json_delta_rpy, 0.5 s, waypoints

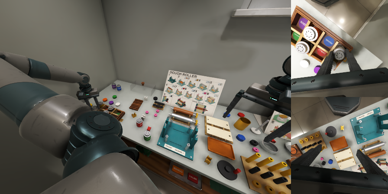R 575 33 266, 0 0 -100, 0 100 0, 128. L 94 745 64, 0 0 -100, -97 26 0, 42. Base. Head 55 38. Camera 103 74 606, 45 64 -62, 82 -58 0

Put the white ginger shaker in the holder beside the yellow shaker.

{"right": {"position": {"x": -0.1, "y": -0.3, "z": 0.1}, "rotation": {"roll": 0.1, "pitch": -0.1, "yaw": 0.0}}, "left": {"position": {"x": 0.0, "y": -0.2, "z": -3.3}, "rotation": {"roll": 0.1, "pitch": 0.0, "yaw": 0.0}, "grip": 0.46}, "base": {"forward": 0.1, "left": 0.1, "turn_left": 0.0}}
